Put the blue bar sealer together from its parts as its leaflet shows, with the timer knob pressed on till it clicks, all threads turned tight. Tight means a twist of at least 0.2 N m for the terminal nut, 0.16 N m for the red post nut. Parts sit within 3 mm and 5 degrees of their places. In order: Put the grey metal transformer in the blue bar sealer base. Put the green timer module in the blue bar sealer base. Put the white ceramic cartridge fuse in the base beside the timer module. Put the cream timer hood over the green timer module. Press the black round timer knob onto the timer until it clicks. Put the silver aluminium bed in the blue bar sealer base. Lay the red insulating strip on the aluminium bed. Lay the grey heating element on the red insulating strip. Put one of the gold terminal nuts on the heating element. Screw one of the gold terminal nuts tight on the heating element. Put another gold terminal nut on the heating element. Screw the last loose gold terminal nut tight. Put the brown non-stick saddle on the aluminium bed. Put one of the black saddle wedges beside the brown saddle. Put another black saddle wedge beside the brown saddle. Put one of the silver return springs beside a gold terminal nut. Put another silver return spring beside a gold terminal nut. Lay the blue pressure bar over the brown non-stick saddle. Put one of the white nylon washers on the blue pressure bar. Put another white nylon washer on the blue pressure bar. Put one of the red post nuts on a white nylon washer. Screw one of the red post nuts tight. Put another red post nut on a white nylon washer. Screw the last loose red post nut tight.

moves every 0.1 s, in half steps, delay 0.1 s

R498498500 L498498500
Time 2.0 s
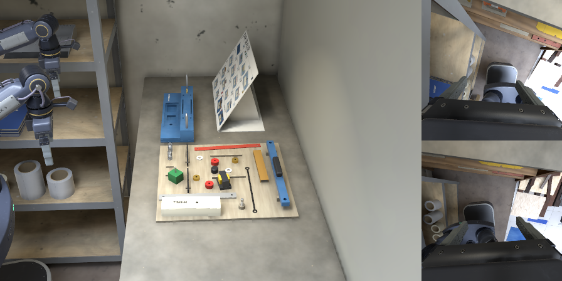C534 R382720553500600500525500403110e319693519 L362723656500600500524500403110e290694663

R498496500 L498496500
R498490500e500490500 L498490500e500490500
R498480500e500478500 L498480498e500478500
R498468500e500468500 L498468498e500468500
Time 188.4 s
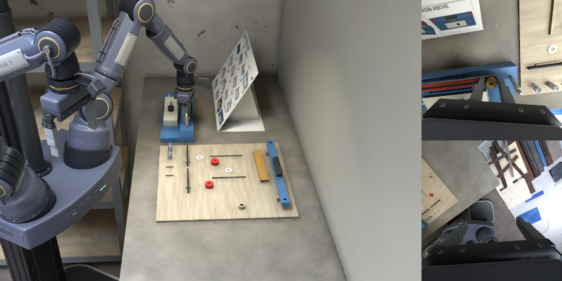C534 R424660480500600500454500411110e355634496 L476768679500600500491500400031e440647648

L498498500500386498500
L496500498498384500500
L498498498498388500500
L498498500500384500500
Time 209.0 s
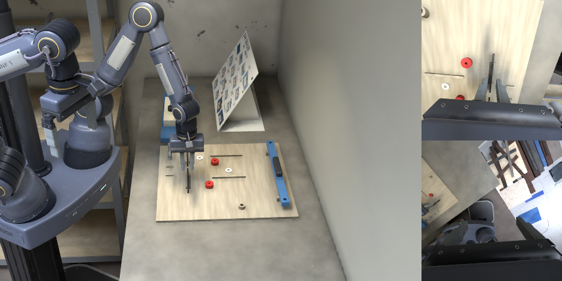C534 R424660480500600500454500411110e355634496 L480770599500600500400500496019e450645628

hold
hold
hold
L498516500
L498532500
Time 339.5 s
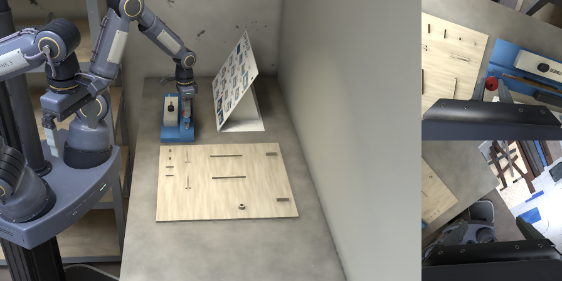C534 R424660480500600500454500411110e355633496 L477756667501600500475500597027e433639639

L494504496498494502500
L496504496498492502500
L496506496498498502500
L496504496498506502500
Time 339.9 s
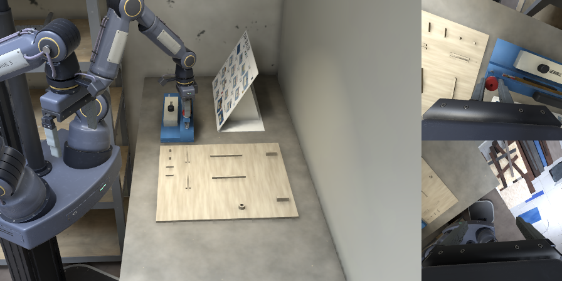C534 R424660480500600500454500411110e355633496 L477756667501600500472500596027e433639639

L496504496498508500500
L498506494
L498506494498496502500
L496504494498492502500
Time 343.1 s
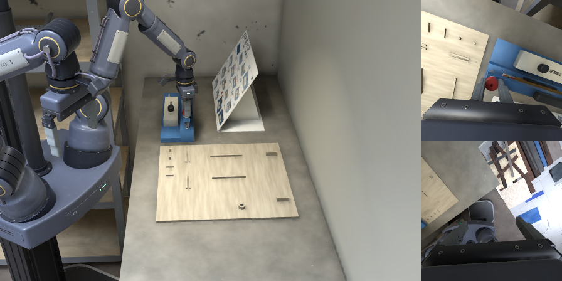C534 R424660481500600500454500411110e355633496 L477756667501600500473500596027e433639639

L494506498498502500500
L496504500
L496504502
L498504502
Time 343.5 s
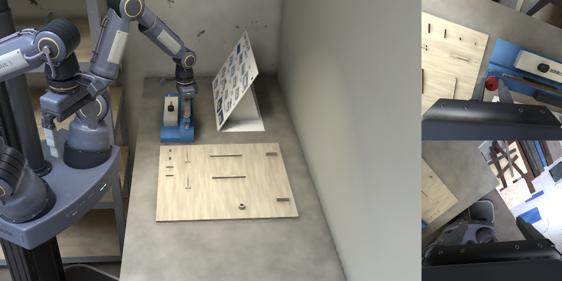C534 R424660480500600500454500411110e355633496 L477756667501600500474500597027e433639639

hold
L500506502
L498504504500504502500
L496504504500506500500
L498504506500502500500
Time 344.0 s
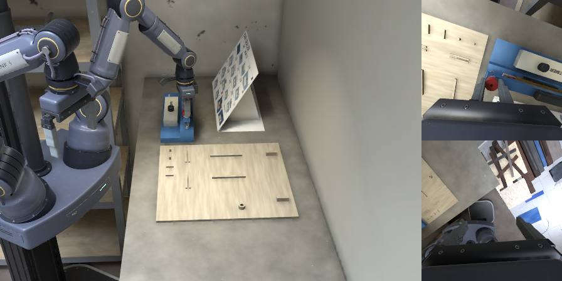C534 R424660480500600500454500411110e355633496 L477756667500600500476500597027e433639639

L500504506500494500500
L501506508500492500500
L501504510
L503504512500504500500
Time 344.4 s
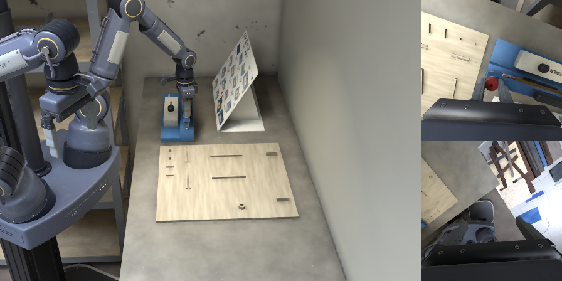C534 R424660480500600500454500411110e355633496 L477756667500600500473500596027e434639639

L505504512500506500500
L505504510
L502504506
L502504504
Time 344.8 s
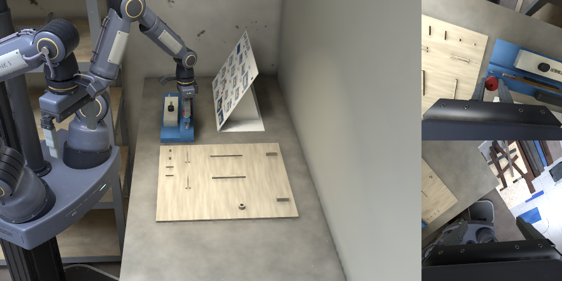C534 R424660480500600500454500411110e355633496 L477756667499600499476501597027e434639639

L500504502500502500500
L498500500
L498498498
L496496498
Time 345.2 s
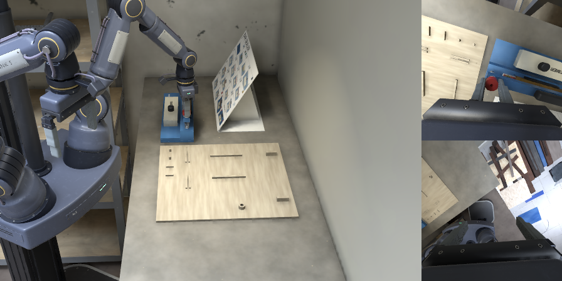C534 R424660480500600500454500411110e355633496 L477756667499600499477501597027e434639639

L496500498
L496502498
L496506498
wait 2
L498504498500496500500
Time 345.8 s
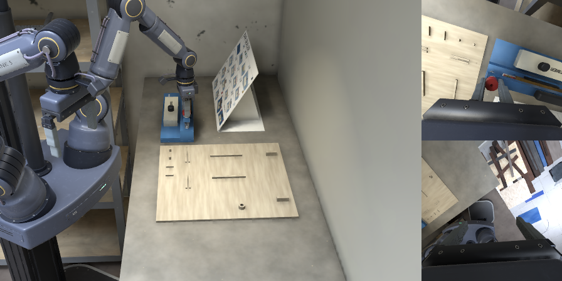C534 R424660480500600500454500411110e355633496 L477756667500600499477501597027e434639639

L498504496500492500500
L498504494
L500504494500500500500
L499504492500506500500
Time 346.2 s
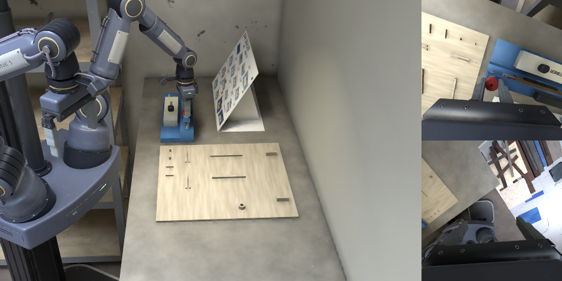C534 R424660480500600500454500411110e355633496 L477756667500600499473501596027e434639639

L497504490500508500500
L497504490500502500500
L497504488498496500500
L497504488498494500500
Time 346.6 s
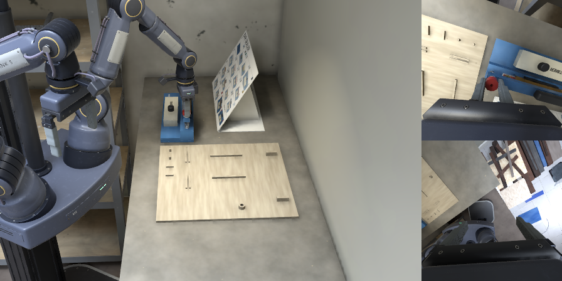C534 R424660481500600500454500411110e355633496 L477756667499600500476500597027e433639639

L497506492
L498504494498498500500
L498504496
L498504496498500502500
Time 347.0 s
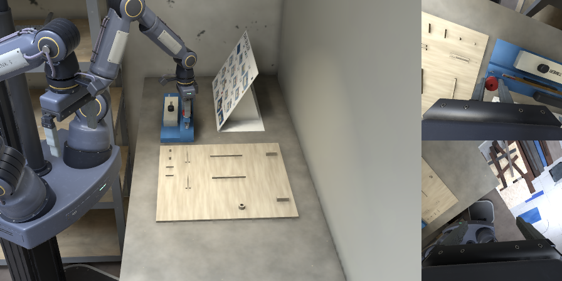C534 R424660480500600500454500411110e355633496 L477756667499600500473500596027e434639638

L498502494498502502500
L497500492500506500500
L495498492500508500500
L497498490
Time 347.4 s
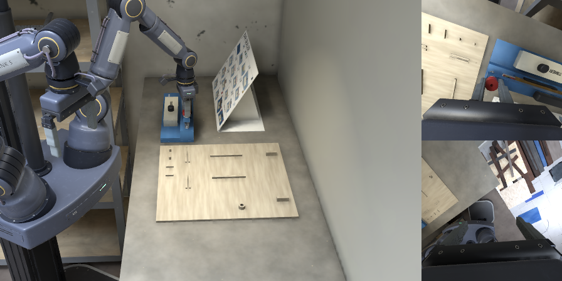C534 R424660480500600500454500411110e355633496 L477756667499600500474500597027e433639638

L497502490498498500500
L497504490
L497506490
L495506488498496500500
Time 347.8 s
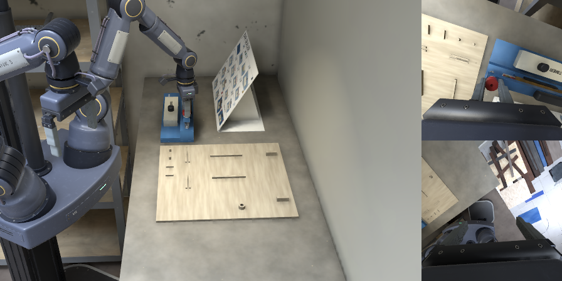C534 R424660481500600500454500411110e355633496 L477756667499600500475499597027e434639638

L495506490
L496504494
L496504496
L496504500498502502500
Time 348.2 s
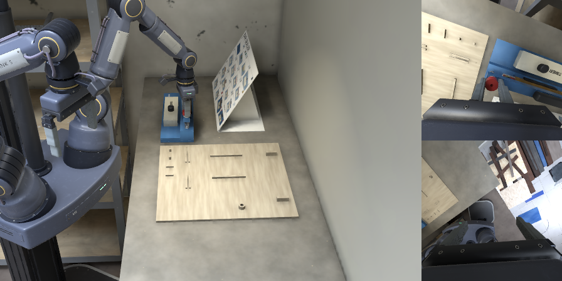C534 R424660480500600500454500411110e355633496 L477756667499600500473500596027e434639638

L496504502
hold
hold
hold
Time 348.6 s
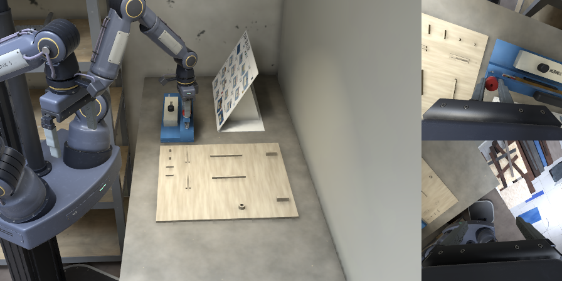C534 R424660480500600500454500411110e355633496 L477756667499600500474500597027e434639638

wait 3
L496506502500502500500
L496508502500510500500
L496508502498550500500
L496508502498590500500
L496508502498612500500
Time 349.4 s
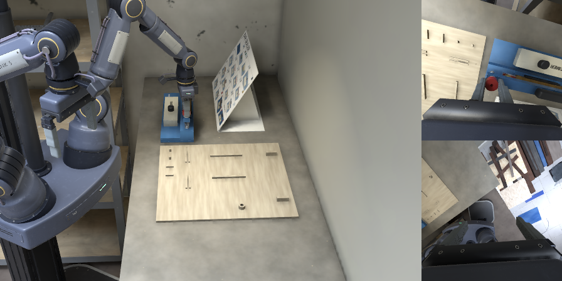C534 R424660480500600500454500411110e355633496 L477756667499600500489500599027e434639639

L496508502498614500500
L496508502498616500500
L496508502498616500500
L496508502498616500500
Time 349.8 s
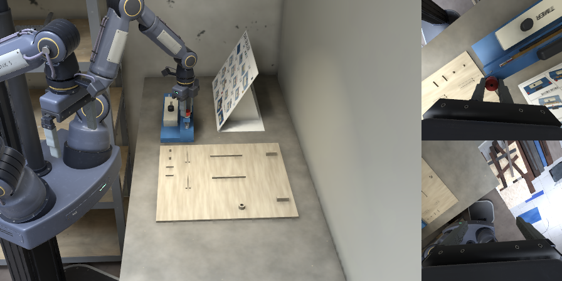C534 R424660480500600500454500411110e355633496 L477756667499600500565500576027e432639641

L496508502498616500500
L496506500498616502500
L494506500498616502500
L494506500496616502500
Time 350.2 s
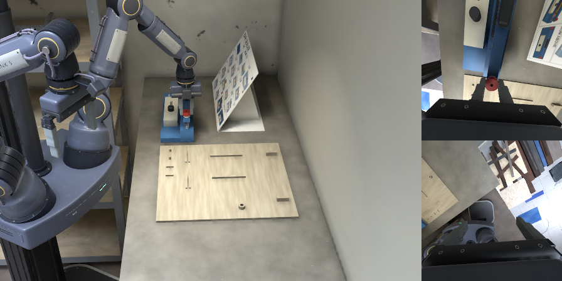C534 R424660480500600500454500411110e355633496 L477756667499600501600501501027e431639642

L494506500498614502500
L494506500498616502500
L494506502498618502500
L494506502498614502500
